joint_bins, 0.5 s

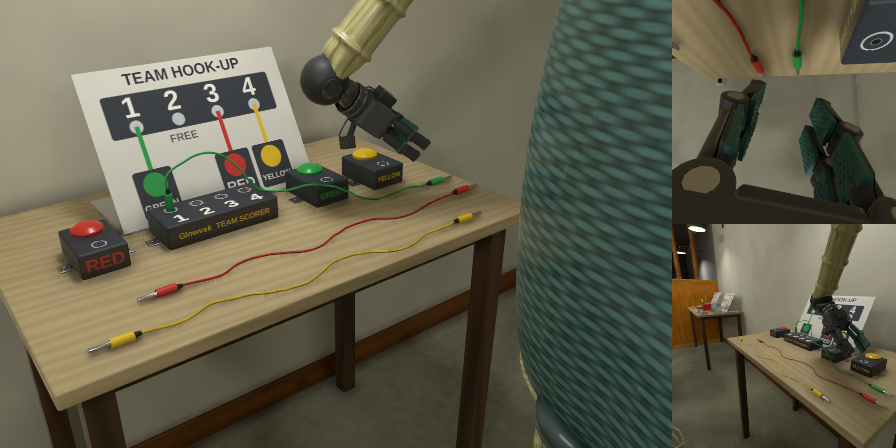R joints 124 10 32 105 -72 -90 2, 672 -211 116, -13 -79 -60, 93 -31 20, 46. Torso joints 588. Camera -206 616 513, 73 -53 -43, -60 -80 -1

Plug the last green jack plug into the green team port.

115 122 105 131 100 118 87 104 128
